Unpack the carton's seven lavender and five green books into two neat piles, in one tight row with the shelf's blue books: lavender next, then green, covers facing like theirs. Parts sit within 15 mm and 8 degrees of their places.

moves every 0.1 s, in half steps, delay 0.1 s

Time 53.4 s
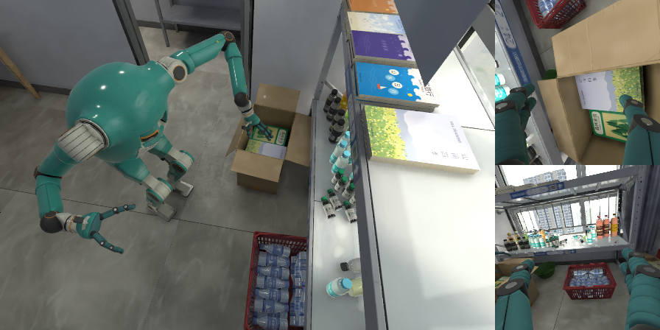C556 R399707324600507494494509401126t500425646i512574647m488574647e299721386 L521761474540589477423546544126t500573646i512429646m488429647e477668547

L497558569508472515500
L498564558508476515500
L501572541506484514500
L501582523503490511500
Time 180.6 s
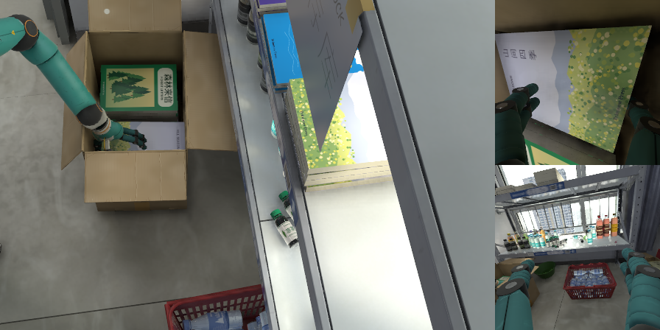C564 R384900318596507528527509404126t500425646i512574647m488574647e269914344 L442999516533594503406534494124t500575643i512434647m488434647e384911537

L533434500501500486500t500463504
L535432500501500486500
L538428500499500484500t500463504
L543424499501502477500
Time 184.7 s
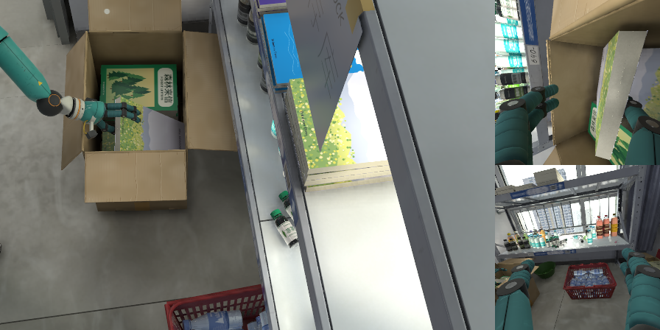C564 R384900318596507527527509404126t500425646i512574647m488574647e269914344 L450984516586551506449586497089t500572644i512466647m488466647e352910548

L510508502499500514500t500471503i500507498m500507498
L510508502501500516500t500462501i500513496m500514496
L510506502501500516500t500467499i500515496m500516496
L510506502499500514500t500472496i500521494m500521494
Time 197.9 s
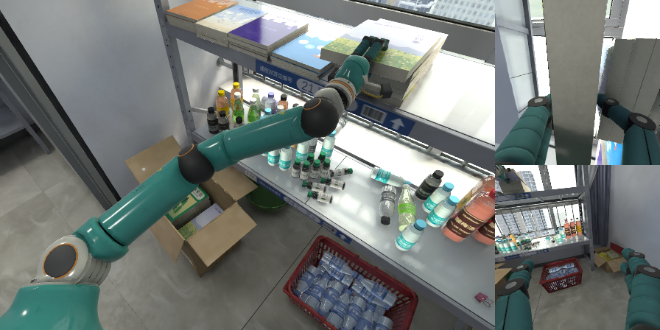C549 R497681166578507562561509422126t500425646i512574647m488574647e381696146 L569572392565480573514598515019t500535645i512498644m488499644e465620355

L504524504496500504500i500516490m500521487
L502514504
L502514504498500500500
L502512504
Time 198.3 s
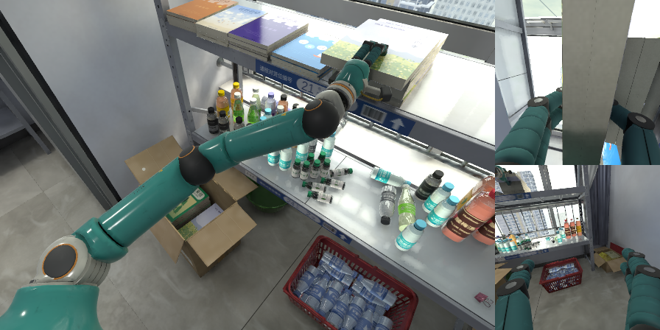C549 R497681166578507562561509422126t500425646i512574647m488574647e381696146 L569574392565482574512598513018t500534645i512498644m488498644e466621355

hold
L500498502500500498500
hold
hold
hold
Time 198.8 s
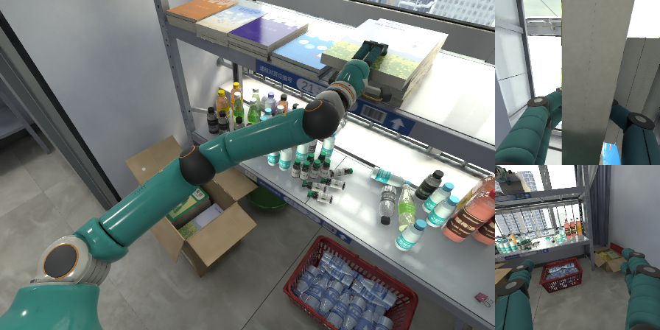C549 R497681166578507562561509422126t500425646i512574647m488574647e381696146 L569574392565482574512598513019t500534646i512498644m488498645e466621355

L500498500
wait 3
Lt500472492i500516492m500521487
L500504500500500500500t500486497i500508496m500511494
L500512502498500502500t500501500i500499500m500500501
L502514504t500502500i500498500m500499500
Lt500503500i500498500m500498500
Lt500504500i500498499m500498499
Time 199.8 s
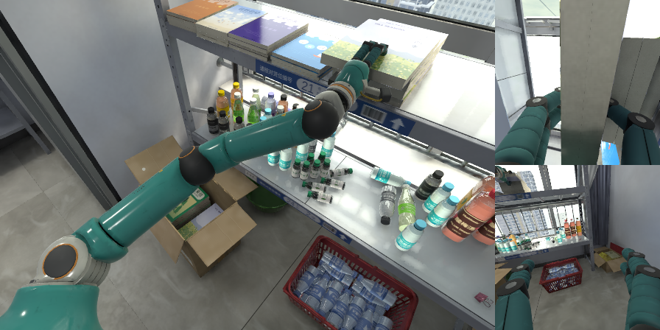C549 R497681166578507562561509422126t500425646i512574647m488574647e381696146 L569575392565482574512598513023t500535646i512495645m488495646e466621355

Lt500508500i500487500m500487499
Lt500518500i500467500m500468499
Lt500520500i500468501m500467500
Lt500519499i500480501m500479501
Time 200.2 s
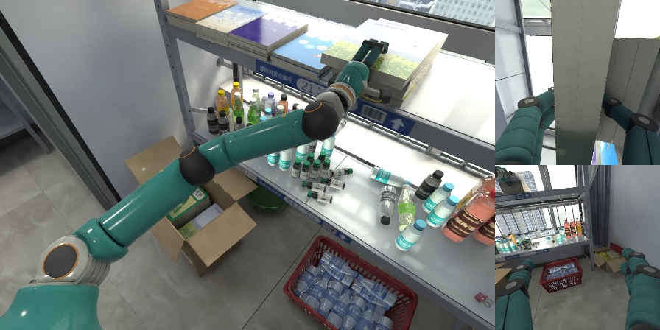C549 R497681166578507562561509422126t500425646i512574647m488574647e381696146 L569575392565483574512599513042t500541646i512482645m488482646e466622355

L502508506t500516498m500493500
L502512506t500515498
L500514504t500516498
L494518496498500504500t500514498
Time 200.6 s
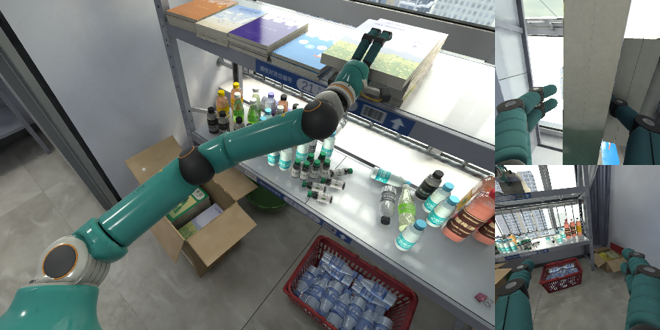C549 R496681166578507562561509422126t500425646i512574647m488574647e381696146 L569574392565482574512598513071t500550646i512462646m488462646e466621355

L485512483t500505499
L472508465494500504500t500493501
L460506454490500508500t500487501
L451500446487500513500t500485501
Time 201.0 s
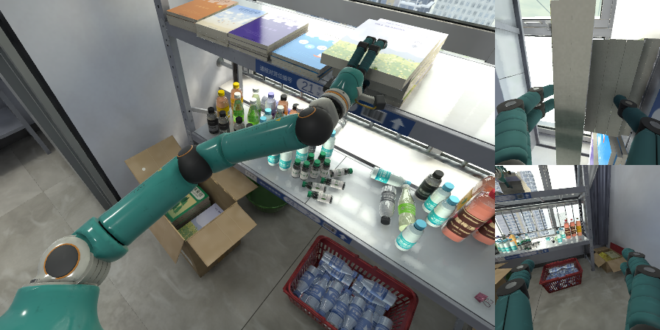C549 R497681166578507562561509422126t500425646i512574647m488574647e381696146 L566578388566486574510599510083t500562644i512462646m488462646e464623358

L447494441483500515500t500488500
L449486442485500513500t500491500e496470496
L455484448487498511500t500492500
L468488464475498489500t500493500
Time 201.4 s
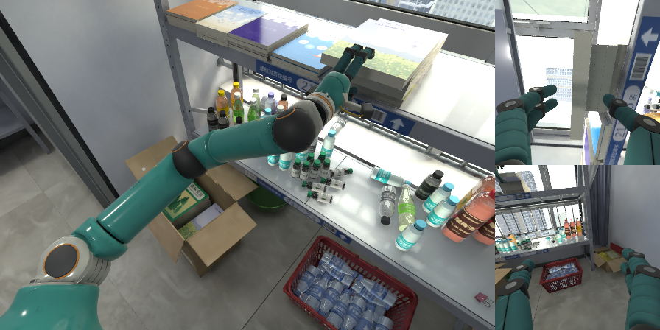C549 R497681166578507562561509422126t500425646i512574647m488574647e381696146 L554576376567500574500600500067t500546645i512462646m488462646e461620360

L487494483456498456500
L500500498441496435500
L502500500434494425500e519526487
L500500498434494421500
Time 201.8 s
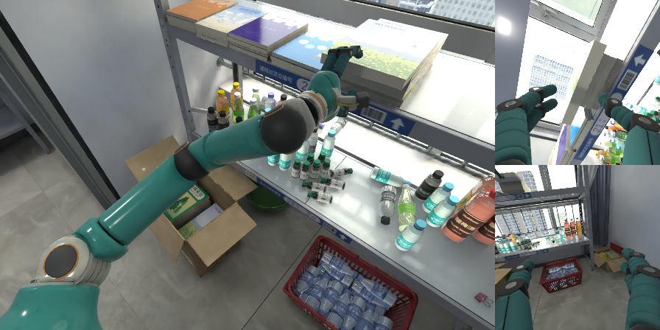C549 R497681166578507562561509422126t500425646i512574647m488574647e381696146 L550575371567505574526592470060t500539645i512462646m488462646e464621357

L500500498434496421500
L502500500438496429500
L502498500447496439500e519520481
L504500504466496458500
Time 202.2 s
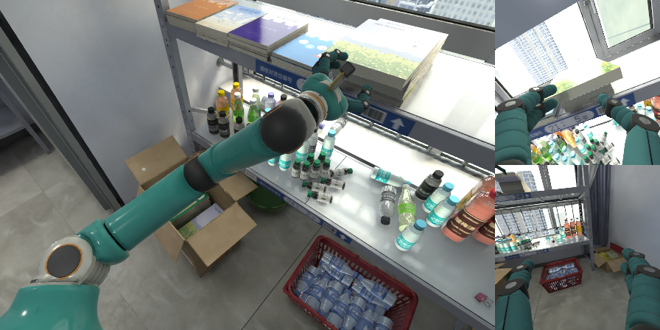C549 R497681166578507562561509422126t500425646i512574647m488574647e381696146 L550575371567506574567539437060t500539645i512462646m488462646e469627353

L511500513487498483500
L519500523
L525498529500500500500
L530500533
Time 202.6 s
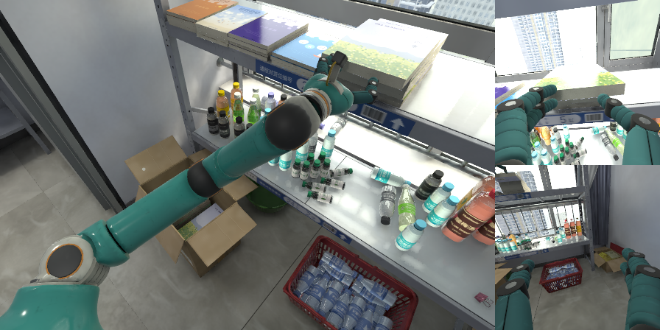C549 R497681166578507562561509422126t500425646i512574647m488574647e381696146 L553575374567505574573515434060t500539645i512462646m488462646e471629352

L532500536
L534500540t500500501m500500501
L536500542
L534500538
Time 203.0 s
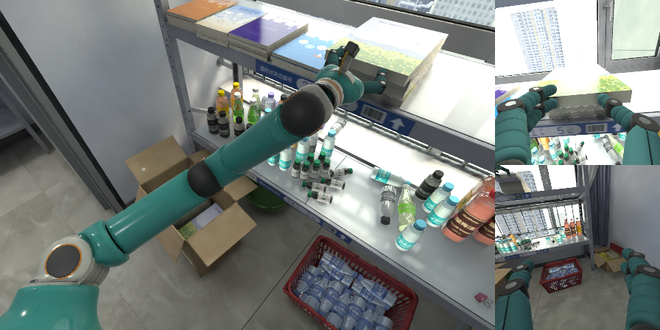C549 R497681166578507562561509422126t500425646i512574647m488574647e381696146 L560575382566505575573515434060t500539645i512462646m488462646e472626350

L532500536
L528498535
L523498529m500499500
L521500525
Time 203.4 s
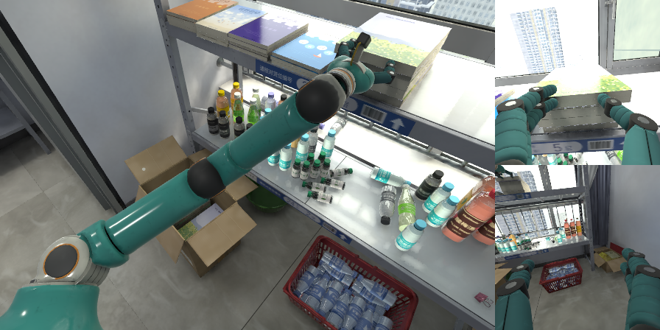C549 R497681166578507562561509422126t500425646i512574647m488574647e381696146 L567575390566505575573515434060t500539646i512462646m488462647e473622346

L519500523
L513500517
L506500508
L487500483t500500499e495512516
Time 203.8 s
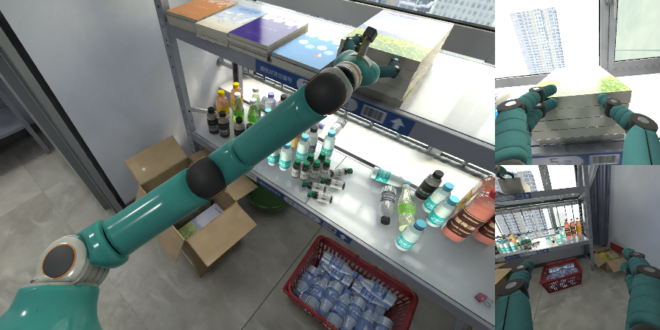C549 R497681166578507562561509422126t500425646i512574647m488574647e381696146 L571575394567505574573515433060t500539646i512462646m488462647e474618343

Re500498500 L460498452e488534535
L445502435500502500500e488542539
L445512433498504502500
L457524444500508506500
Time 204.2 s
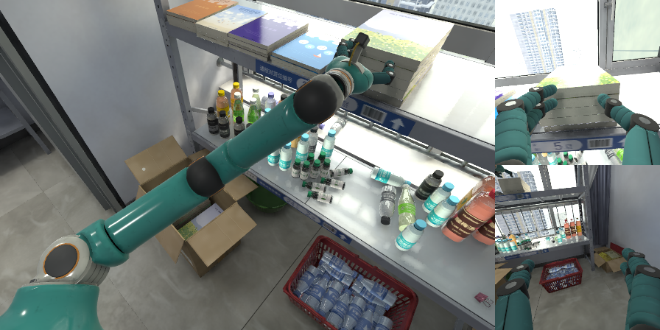C549 R497682166578507562561509422126t500425646i512574647m488574647e381696146 L562575384567505574572515433060t500539645i512462646m488462647e471626350

L472530461505512512500
L485526481504510510500t500500501
hold
L500504498500500502500
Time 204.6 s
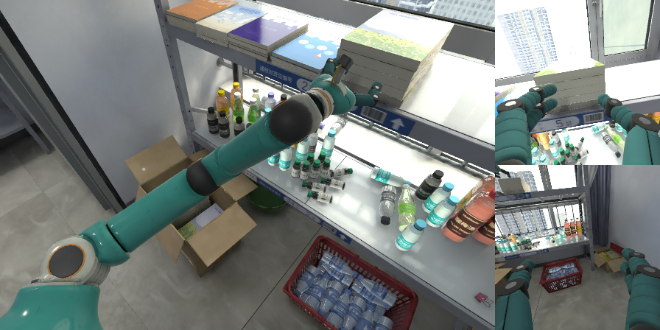C549 R497681166578507562561509422126t500425646i512574647m488574647e381696146 L557580377572507569567521429060t500539645i512462646m488462647e469631354

hold
hold
L496508494502504504500
L489522483504510510500
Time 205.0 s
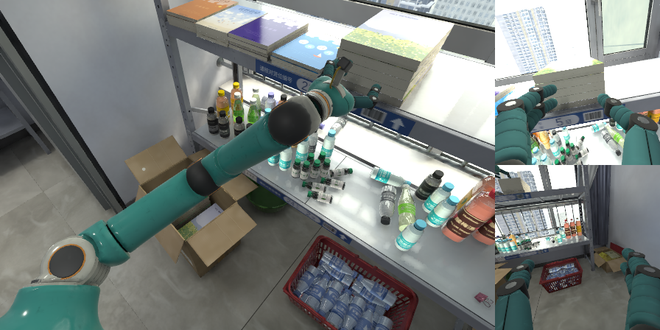C549 R497681166578507562561509422126t500425646i512574647m488574647e381696146 L557580377572507569567521429060t500539646i512462646m488462647e469631354

L487534477507514514500
L489542479509516516500
L491546478509516514500e475526527
L491546478509518514500e473522527
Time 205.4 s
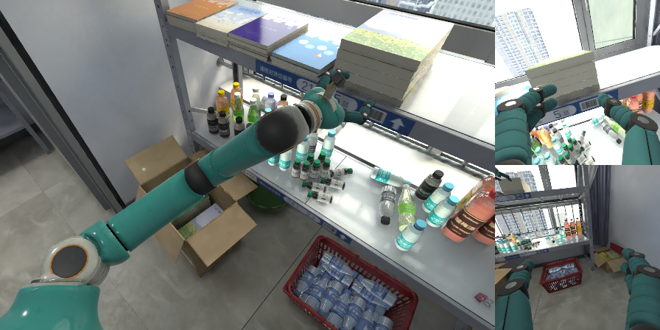C549 R497681166578507562561509422126t500425646i512574647m488574647e381696146 L554587372577511563557531424060t500539646i512462646m488462647e465636359

L489544479509518514500e471522527
L489544479509518514500e475522523
L491544478509518516500
L491544480509518514500
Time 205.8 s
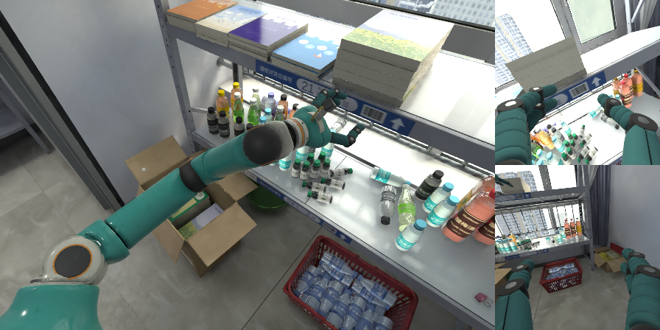C549 R497681166578507562561509422126t500425646i512574647m488574647e381696146 L552598366585515551541542419060t500539646i512462646m488462647e458643366

L489544479511518513500
L489546479511518513500
L491544478511520511500
L491544480511520511500
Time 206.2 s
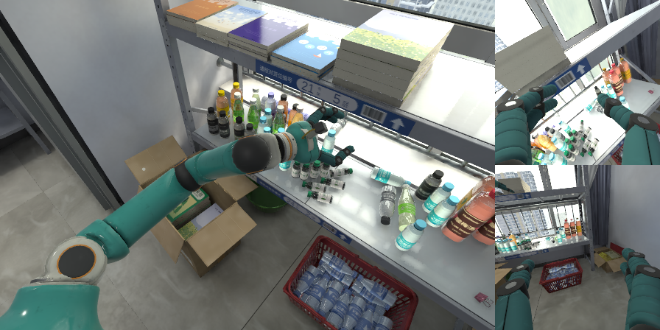C549 R497681166578507562561509422126t500425646i512574647m488574647e381696146 L550607362589519542527551419060t500539646i512462646m488462647e454646369

L491544478511518511500e465512522
L491544478513518511500e467510520
L491544478513520511500
L491546478513520511500
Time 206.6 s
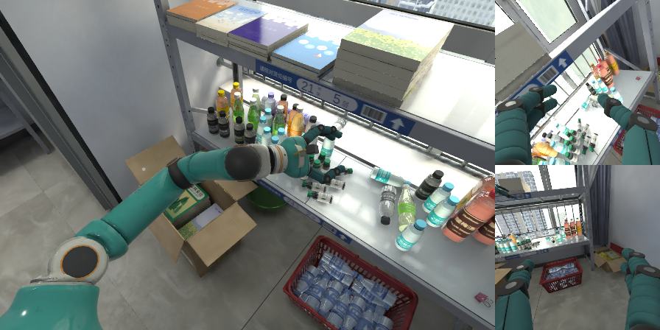C549 R497681166578507562561509422126t500425646i512574647m488574647e381695146 L547616357592523531511560421060t500539646i512462646m488462647e447650373

L489544479512520509500
L489544479512520509500
L491544478512520509500
L491544480512520509500
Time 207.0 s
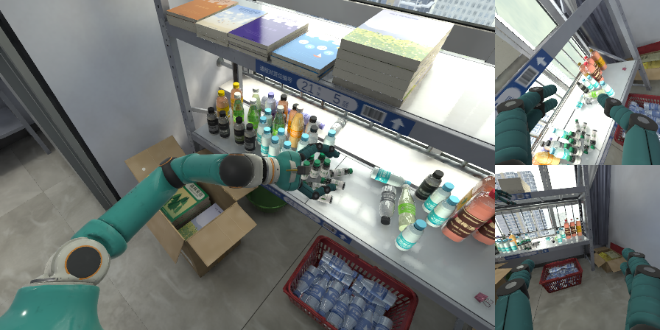C549 R497681166578507562561509422126t500425646i512574647m488574647e381696146 L545626352594528519495568427060t500539646i512462646m488462647e440653376

L491544478512522507500
L491546478514522507500
L491546478514520507500e467498514
L491544478512520507500e471496511
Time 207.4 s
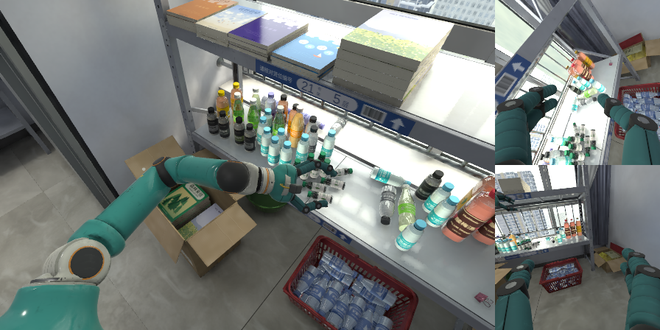C549 R497681166578507562561509422126t500425646i512574647m488574647e381696146 L543636347595532507480574436060t500539646i512462646m488462647e434654379

L489544479514522507500
L489544479514522505500
L491544478514522505500
L491544478514522505500
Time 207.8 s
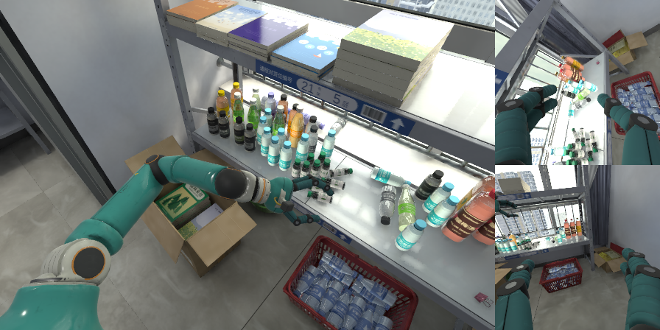C549 R497681166578507562561509422126t500425646i512574647m488574647e381695146 L541646342593535496468580449060t500539646i512462646m488462647e428654381

L491544478514522505500
L491544478514522505500
L489546479514522505500
L489544479514522503500
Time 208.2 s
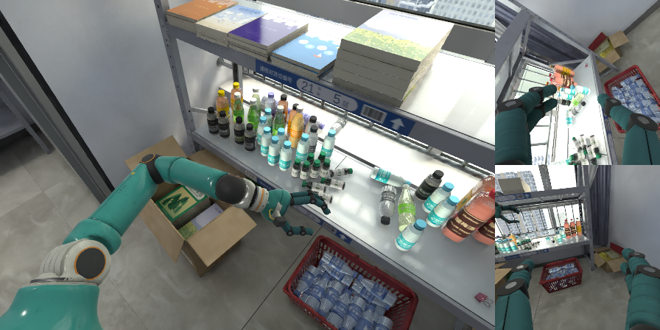C549 R497681166578507562561509422126t500425646i512574647m488574647e381696146 L538656337591540485458583464060t500539646i512462646m488462647e424654382

L491544478514522503500
L491544478514524503500
L491546478514524501500
L491546478514522501500
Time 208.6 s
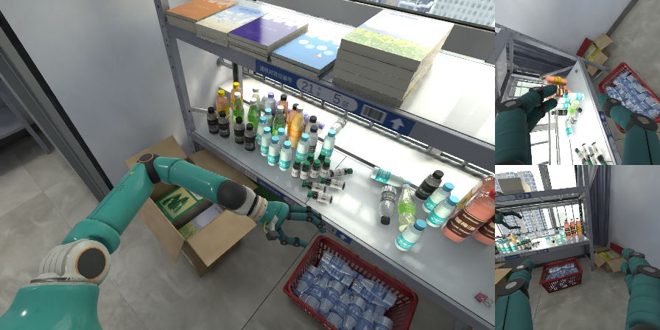C549 R497681166578507562561509422126t500425646i512574647m488574647e381695146 L536666331586544475451585482060t500539646i512462646m488462647e422654382

L491544478514522501500
L489542479514524501500
L489544479514524501500
L491544478514524501500
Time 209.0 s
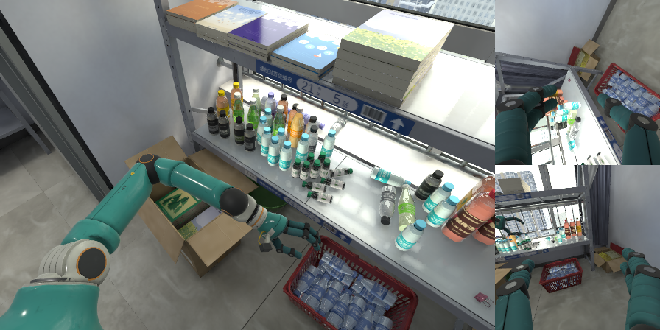C549 R497681166578507562561509422126t500425646i512574647m488574647e381695146 L534675326581547465449586500060t500539646i512462646m488462647e421655382

L491544476514524499500
L491544478514524497500e506502498
L489544479514524499500
L491542478514524499500
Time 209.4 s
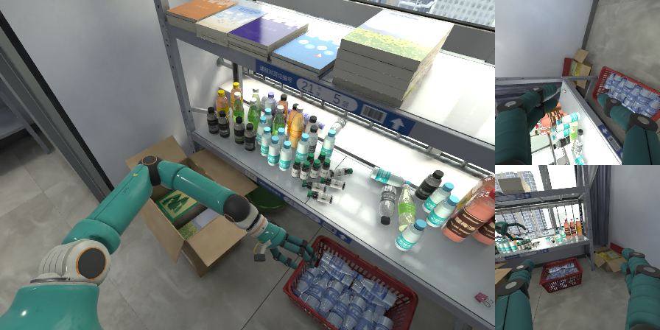C549 R497681166578507562561509422126t500425646i512574647m488574647e381695146 L532686321575551457452586518060t500539646i512462646m488462647e422656382

L493532482510518499500
L496514492504508500500
hold
hold
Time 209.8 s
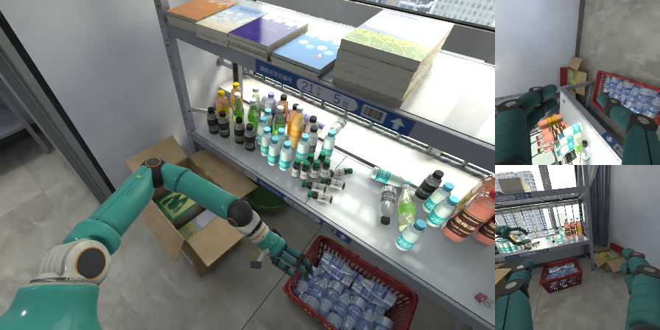C549 R497681166578507562561509422126t500425646i512574647m488574647e381695146 L530692318569554452456584530060t500539646i512462646m488462647e424658381

hold
hold
hold
L500500502
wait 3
B500503505
B502509519
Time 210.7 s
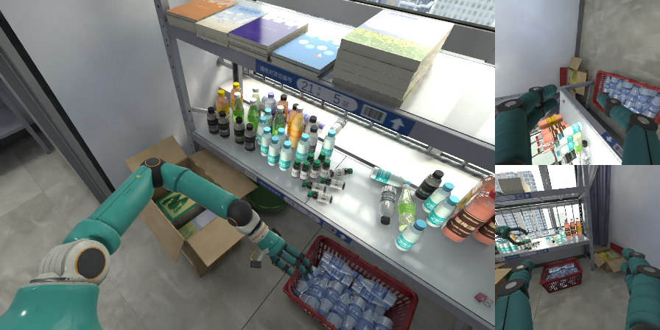C549 R497681166578507562562509422126t500425646i512574647m488574647e381695146 L530692318569554452456584530060t500539646i512462646m488462647e424658381

B503517536
B504524550
B504529558
L500500502 B504530560
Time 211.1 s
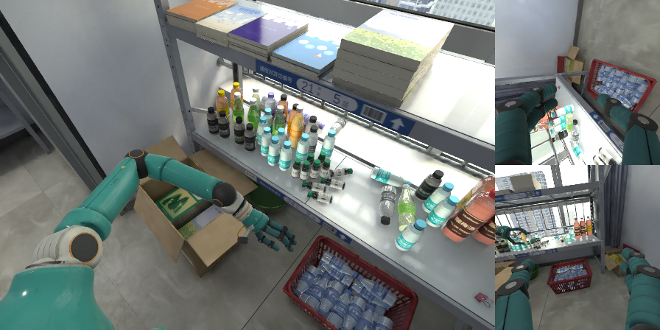C549 R504681187570507571571509430126t500425646i512574647m488574647e389695152 L519692342575554461452584525060t500539646i512462646m488462647e409658390

B504527556
B503522546
B502514531
B501506513
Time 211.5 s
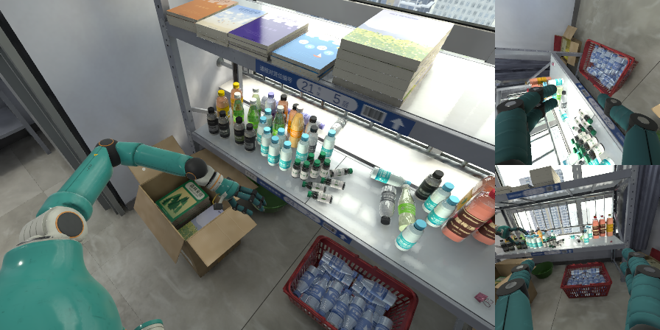C549 R509681219557507582581509442126t500425646i512574647m488574647e404695166 L498692374580554473449584516060t500539646i512462646m488462647e378658404

hold
hold
hold
hold
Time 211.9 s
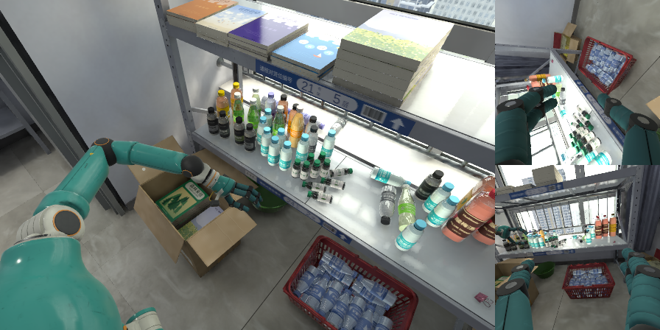C549 R509681219557507582581509442126t500425646i512574647m488574647e404695167 L498692374580554474449584516060t500539646i512462646m488462647e378658404

hold
Le500490502
Le504474504
Le504460506
L498500502e502456506
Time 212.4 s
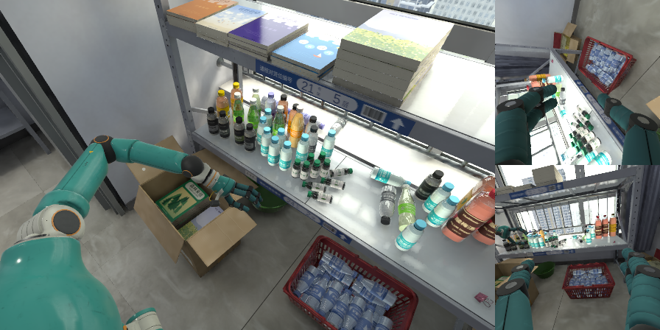C549 R509681219557507582581509442126t500425646i512574647m488574647e404695167 L498692374580554474449584517060t500539646i512462646m488462647e378655405

Le504460504
Le508466502
L500500502e506466502
Le506468502
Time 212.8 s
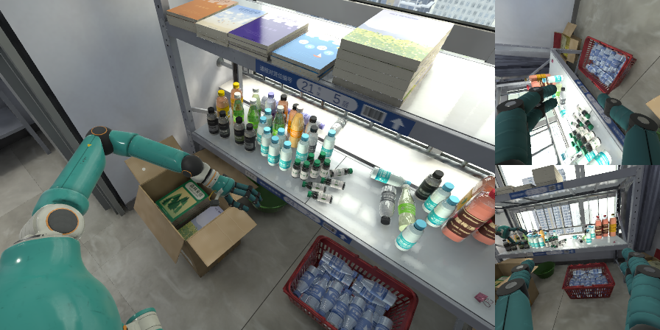C549 R509681219557507582581509442126t500425646i512574647m488574647e404695167 L498692374580554474449584517060t500539646i512462646m488462647e379647405

Le504468502
hold
L500498500500498500500e500488500
hold
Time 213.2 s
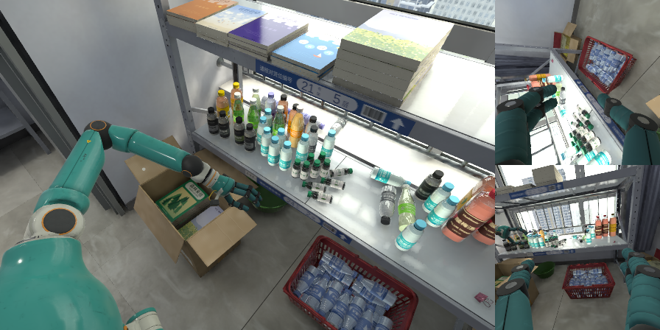C549 R509681219557507582581509442126t500425646i512574647m488574647e404696166 L498692374580554474449584517060t500539646i512462646m488462647e380641406

L500500500
hold
hold
L473520515502488508500t500507500i500494500m500494500
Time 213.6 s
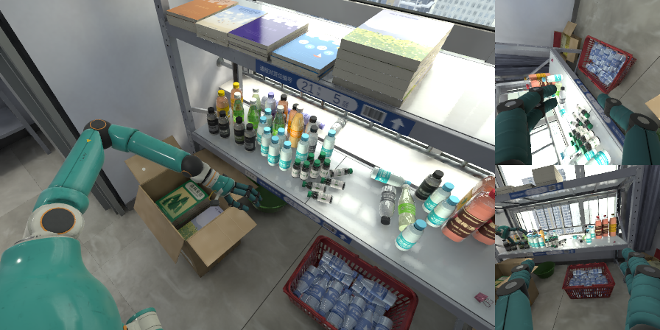C549 R509681219557507582581509442126t500425646i512574647m488574647e404695167 L498692374580554474449584516060t500539646i512462646m488462647e380640406

L445542531505476514500t500515500i500485500m500485500
L434550535505470516500t500523500i500478500m500478500
L436550535503470518500t500526499i500474500m500478500
L438550535501470518500t500518499i500484500m500480499
